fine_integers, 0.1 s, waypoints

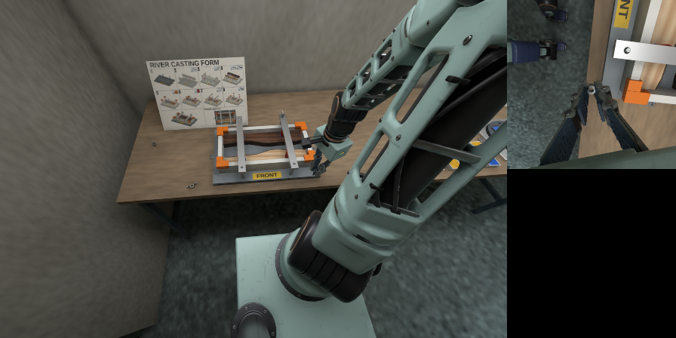R 335 -132 964, 0 -1 -100, 93 37 0, 14. Base. Head -5 58. Camera -11 129 1552, 53 -5 -85, -9 -100 0
33537,-13185,96425,17559,25988,-90,1379,0,0,0,-857,10111

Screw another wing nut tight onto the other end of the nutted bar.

35907,-9725,97883,9901,29769,-45,20,-30,44,0,-721,10079
